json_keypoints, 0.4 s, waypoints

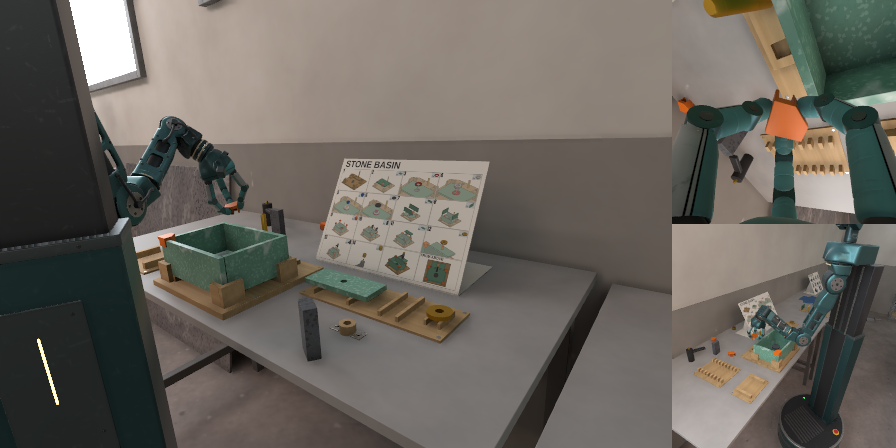R 360 -309 166, 11 -27 -96, 44 87 -20, 25, tips 0 -19 151, 19 11 152, -18 11 151. Base. Camera -738 -221 383, 91 -32 -26, -35 -94 -7
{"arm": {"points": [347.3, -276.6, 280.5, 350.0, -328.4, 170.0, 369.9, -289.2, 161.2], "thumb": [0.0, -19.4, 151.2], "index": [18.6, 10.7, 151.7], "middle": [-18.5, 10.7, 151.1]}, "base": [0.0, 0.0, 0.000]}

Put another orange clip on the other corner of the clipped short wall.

{"arm": {"points": [362.5, -275.8, 284.5, 366.7, -298.2, 165.7, 364.5, -268.3, 163.8], "thumb": [1.0, 7.6, 135.2], "index": [-17.4, -10.2, 121.9], "middle": [16.5, -5.3, 126.1]}}
